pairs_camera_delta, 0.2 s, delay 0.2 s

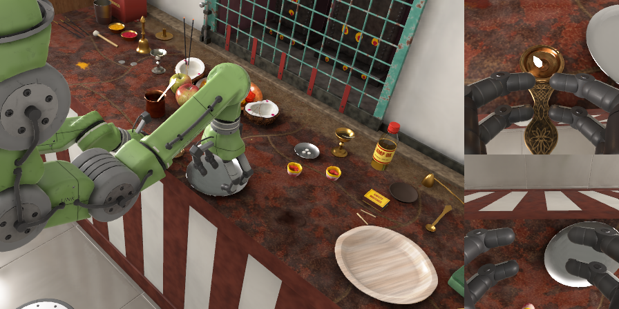R -29 56 1061, -9 77 64, -73 -49 48, 48, tips 18 -32 131, 18 32 131, -18 32 131, -18 -32 131. L -188 0 1247, 51 20 84, 67 52 -53, 12, tips 18 14 131, 18 -14 130, -18 -15 131, -18 15 131. Camera 832, 10 -77 -64

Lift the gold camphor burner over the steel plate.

R: position x=+0 y=+0 z=+0 grip=-1 thumb thumb_x=+0 thumb_y=+0 thumb_z=+0 index index_x=+0 index_y=+0 index_z=+1 middle middle_x=+0 middle_y=+0 middle_z=+1 ring ring_x=+0 ring_y=+0 ring_z=+1 | L: position x=-5 y=+9 z=-1 rotation rx=+0.0 ry=+0.0 rz=+0.1 grip=-1 index index_x=+0 index_y=+0 index_z=+0 middle middle_x=+0 middle_y=+10 middle_z=-5 ring ring_x=+0 ring_y=-10 ring_z=-5
